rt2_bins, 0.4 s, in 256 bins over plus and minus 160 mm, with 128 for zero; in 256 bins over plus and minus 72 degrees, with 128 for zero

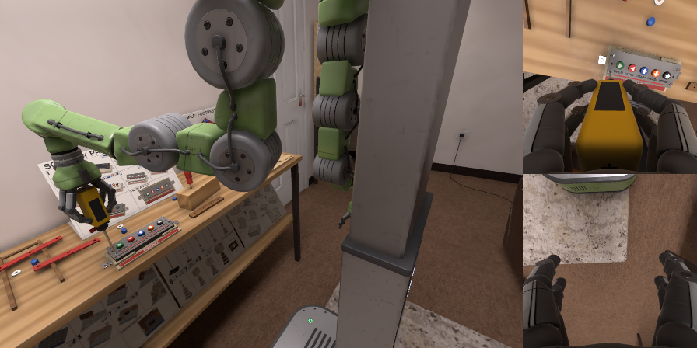R 65 -422 610, 0 0 -100, 100 -1 0, 126, tips 18 -74 147, 18 74 147, -18 74 147, -18 -74 147. L 532 364 1003, 0 0 -100, 18 -98 0, 32, tips 19 24 146, 18 -24 146, -18 -25 145, -18 26 145. Base. Camera -181 475 1330, 60 -68 -43, -78 -62 -9

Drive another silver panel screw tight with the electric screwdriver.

0 128 128 128 128 128 128 0 128 128 128 128 128 128 128 128 128 128 128 128 128 128 126 128 128 128 220 128 128 128 128 128 128 129 128 128 129 128 128 128 128 128
